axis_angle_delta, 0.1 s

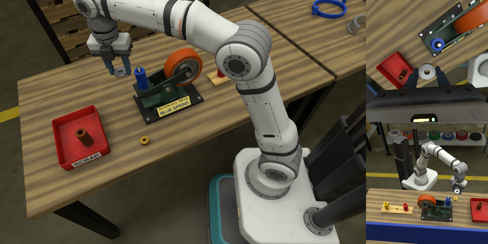R 561 -217 256, 0 -1 -100, -100 4 0, 43. Base. Camera 320 321 741, 6 -57 -82, -100 -3 -6

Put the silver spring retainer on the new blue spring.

position: -2.1 -3.2 0.9; rotation: 0.01 0.00 1.00 27.9; gripper: 3.4
base: 0.0 0.0 0.0
